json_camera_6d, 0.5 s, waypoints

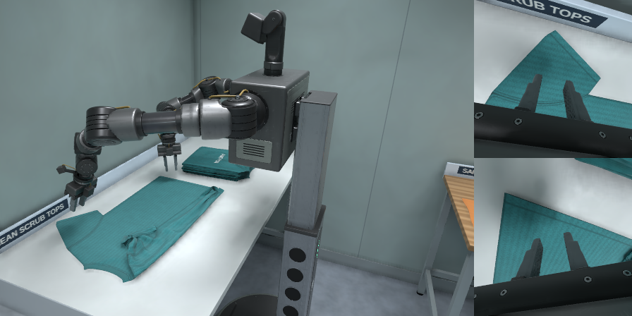R -323 50 1722, 4 95 31, 98 -10 19, 34. L -605 179 1326, -37 79 48, 36 -35 86, 34. Base. Camera 1598, 3 -92 -39
{"right": {"position": [-0.323, 0.050, 1.722], "rotation": [-0.209, -0.292, 0.933, 0.977, -0.104, 0.187], "gripper": 0.034}, "left": {"position": [-0.605, 0.179, 1.326], "rotation": [-0.854, -0.496, 0.157, 0.362, -0.350, 0.864], "gripper": 0.034}, "base": [0.000, 0.000, 0.000]}

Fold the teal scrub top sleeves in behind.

{"right": {"position": [-0.382, 0.061, 1.762], "rotation": [0.366, -0.348, 0.863, 0.930, 0.171, -0.326], "gripper": 0.032}, "left": {"position": [-0.667, 0.218, 1.369], "rotation": [-0.716, -0.697, 0.020, 0.364, -0.349, 0.864], "gripper": 0.031}, "base": [0.000, 0.000, 0.000]}
